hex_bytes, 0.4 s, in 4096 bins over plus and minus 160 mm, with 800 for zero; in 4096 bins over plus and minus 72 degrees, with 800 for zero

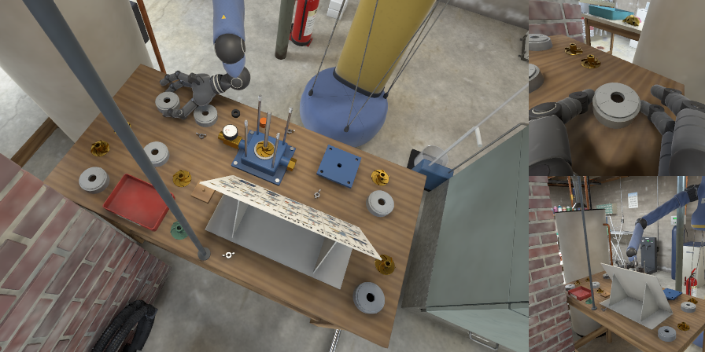R -279 866 670, -91 41 -6, -11 -9 99, 81, tips 0 -48 176, 15 66 178, -15 46 179. Base. Camera 900, 5 91 42, 100 -6 0

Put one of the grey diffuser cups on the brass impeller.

A2271A5468A37AC7A68FF800800800800800800800800800800800800
